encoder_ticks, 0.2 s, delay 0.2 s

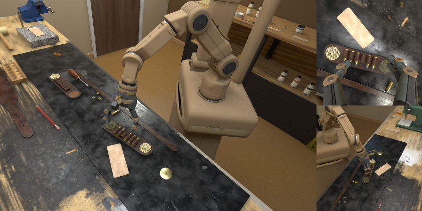R joints 67 38 93 12 41 9, 262 -349 71, 31 -14 -94, -26 -96 7, 78, tips 0 -48 123, 10 45 123, -10 45 123. Torso joints 520. Camera 714 -256 583, -74 5 -67, -3 99 11
2812,2482,3111,2185,2518,2155,78,0,-48,123,10,45,123,-10,45,123,520

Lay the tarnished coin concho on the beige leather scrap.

2828,2571,2921,2016,2711,2013,55,0,-38,115,10,32,111,-10,32,111,520
